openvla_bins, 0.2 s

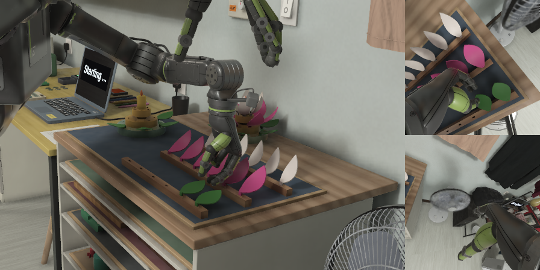R 29 -106 710, -3 96 29, 100 1 8, 96, tips 15 -12 123, 21 106 124, 4 106 125, -13 107 122, -28 104 102. L 13 88 1188, -55 83 -11, -62 -50 -61, 20, tips 15 -29 124, 23 -65 126, 7 -65 126, -10 -40 66, -21 -39 59. Base. Camera 493, 4 -95 -29

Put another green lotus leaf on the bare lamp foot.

128 128 128 128 128 128 255 128 128 128 128 128 128 128 128 128 128 128 128 128 128 128 121 136 126 128 128 128 54 128 128 128 128 128 128 128 128 128 128 128 128 128 128 128 128 128 128
